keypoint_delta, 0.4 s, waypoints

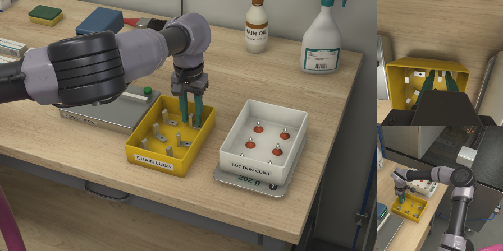R -36 916 1058, 0 100 0, 92 0 -39, 25. Camera 946, -3 66 75, 100 5 0

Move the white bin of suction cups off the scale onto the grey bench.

R503458497
